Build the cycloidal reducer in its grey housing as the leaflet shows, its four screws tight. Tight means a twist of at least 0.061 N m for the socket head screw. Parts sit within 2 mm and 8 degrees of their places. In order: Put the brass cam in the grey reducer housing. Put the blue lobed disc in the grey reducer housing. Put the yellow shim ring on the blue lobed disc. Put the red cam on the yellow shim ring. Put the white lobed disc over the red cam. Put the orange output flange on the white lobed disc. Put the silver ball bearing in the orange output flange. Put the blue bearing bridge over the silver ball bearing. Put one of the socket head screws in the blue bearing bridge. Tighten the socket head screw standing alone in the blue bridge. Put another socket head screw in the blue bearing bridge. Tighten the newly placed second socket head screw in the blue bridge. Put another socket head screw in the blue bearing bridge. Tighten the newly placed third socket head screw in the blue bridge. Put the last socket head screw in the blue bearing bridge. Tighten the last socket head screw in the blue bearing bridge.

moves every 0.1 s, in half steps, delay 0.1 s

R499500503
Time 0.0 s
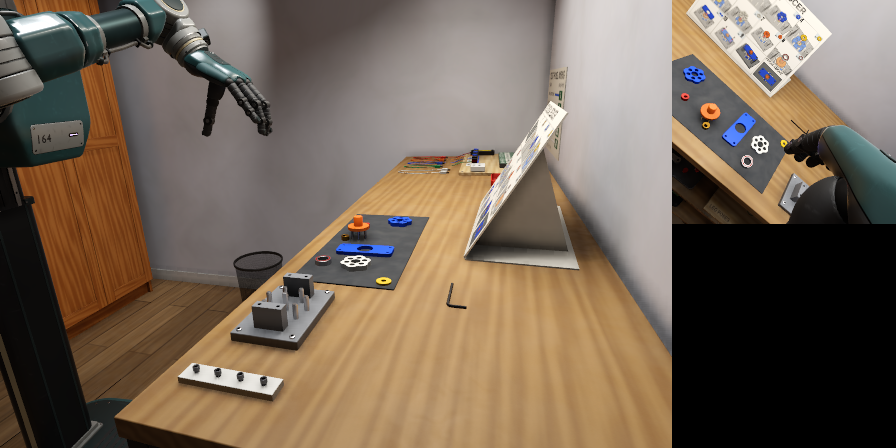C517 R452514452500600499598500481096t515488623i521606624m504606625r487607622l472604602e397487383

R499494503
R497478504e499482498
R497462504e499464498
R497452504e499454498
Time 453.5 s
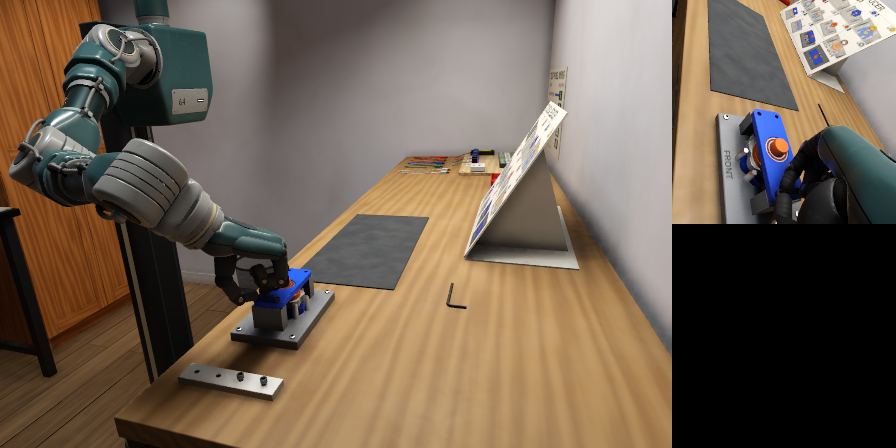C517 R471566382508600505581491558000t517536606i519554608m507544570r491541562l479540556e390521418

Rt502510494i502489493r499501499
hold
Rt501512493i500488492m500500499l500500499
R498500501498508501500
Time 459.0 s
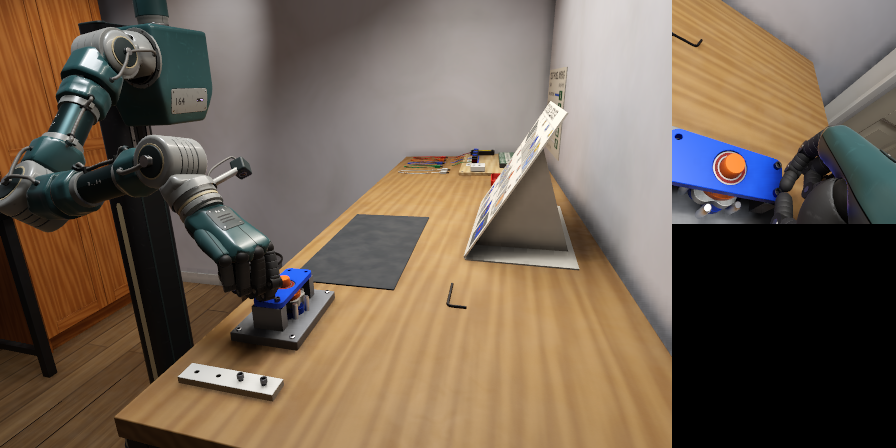C517 R469566381507600495579491439000t517537606i519554608m506545563r490543556l478542551e371535429

hold
R502504504500508500500
R502504504500518500500
R502504504500522500500
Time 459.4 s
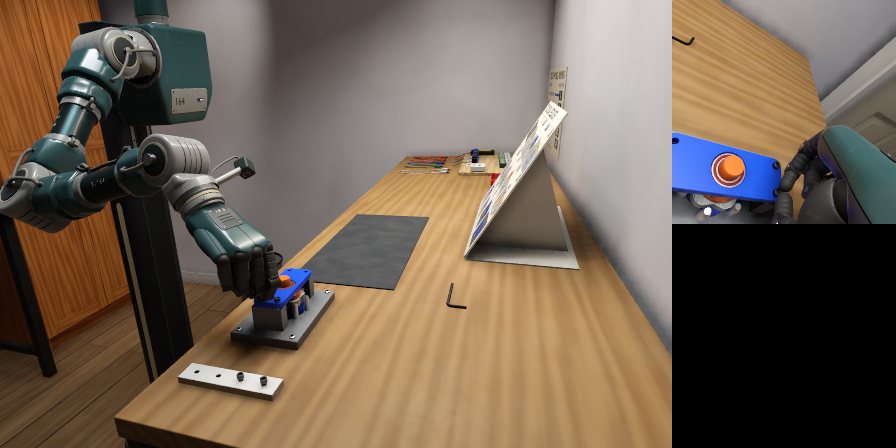C517 R469566381507600494576491435000t516537606i519554608m506545563r490543556l478542551e372536430

R502504504500520500500
R502504504501512502500
hold
hold
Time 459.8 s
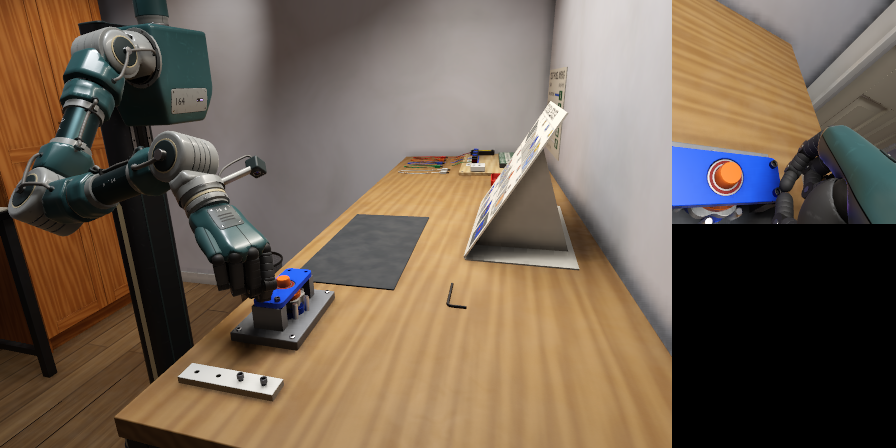C517 R469566381506600494567491426000t516537606i519554608m506545563r490543556l478542551e374538432

R503500505492504493500t506520486i505481486
R503498505486508489500t502507496i501493496
R505498509488506490500t500498500i500502500
R503498510496506496500t499493502i499507501m500499503r500498502l500499502
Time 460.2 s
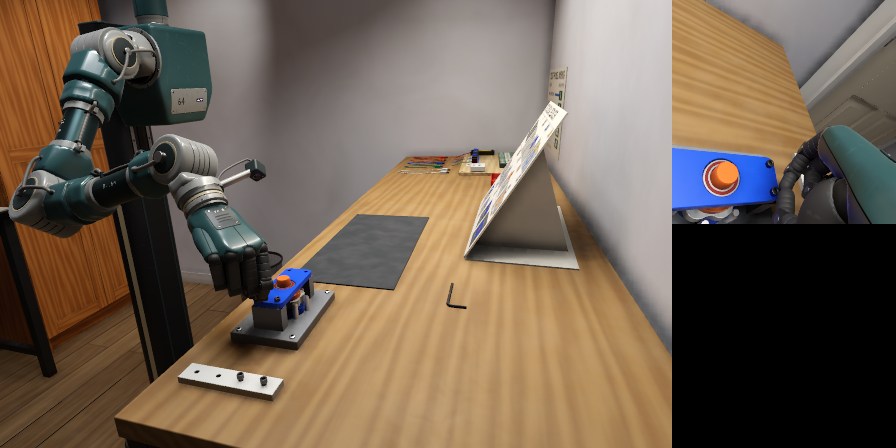C517 R469566381510599488564485424000t517541604i519551607m506545563r490543556l478542551e373540434

R502498508499502498500t500491503i499509501m500500504r500499503l500499503
R501500502500490500500t501492503m500500503r500498507l501497504
R498502501500458500500t501494502m500499507r500500504l501499505
R498500501500428500500t501498501r500500502
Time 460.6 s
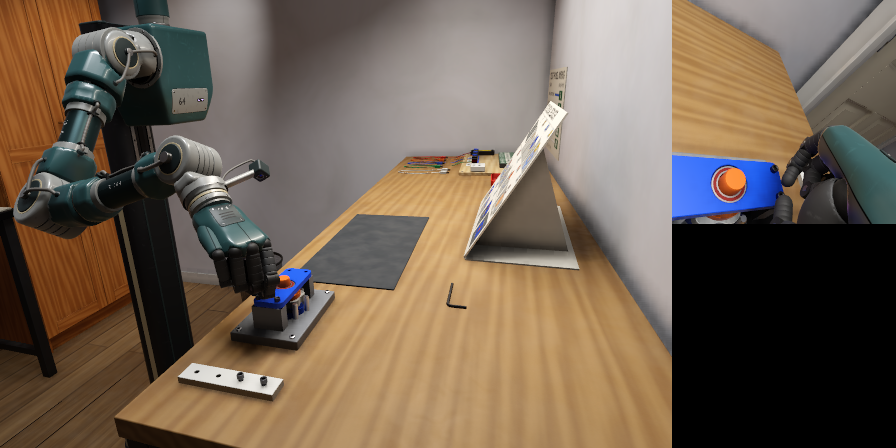C517 R470565382512598487564482426004t517533606i518560608m506545567r490542560l478540554e372541435

R498496501500418500500t501500500m500500505r500500502l500500503
R500492500501420497500t500501500m500500502
R503492501501422497500t500501500m500500502r500500502l500500502e506450459
R503492501501422497500r500500502e534476474
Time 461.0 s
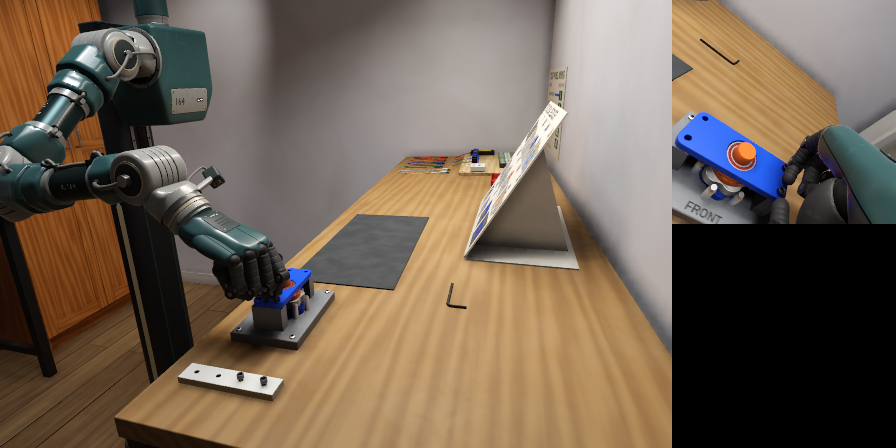C517 R470566382515599495594484471006t518532607i518561608m506543573r490541563l478539558e364526423

R501494502501420497500t500501500e560490481
R502496504501416497500r500499501
R503498505501414497500
R504498504501414497500
